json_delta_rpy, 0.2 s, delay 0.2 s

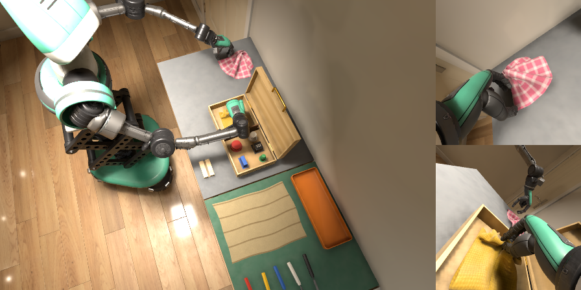R 609 -231 54, 22 37 -90, -2 93 38, 0, tips 15 37 125, 25 48 125, 6 49 126, -10 43 56, -22 42 51. L 678 76 63, 0 0 -100, -99 -12 0, 44, tips 15 -17 124, 24 -76 125, 6 -76 125, -10 -41 65, -21 -39 60. Base. Camera 311 -826 1230, 13 35 -93, 94 -34 0

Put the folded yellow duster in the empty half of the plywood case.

{"right": {"position": {"x": 0.1, "y": 0.6, "z": -3.5}, "rotation": {"roll": -0.1, "pitch": 0.1, "yaw": 0.0}, "thumb": {"thumb_x": -2.7, "thumb_y": -21.7, "thumb_z": 10.7}, "index": {"index_x": 4.4, "index_y": 15.5, "index_z": 5.7}, "middle": {"middle_x": 1.5, "middle_y": 16.3, "middle_z": 6.7}, "ring": {"ring_x": 0.5, "ring_y": -0.6, "ring_z": 2.4}, "little": {"little_x": -0.1, "little_y": -0.2, "little_z": 1.4}}}
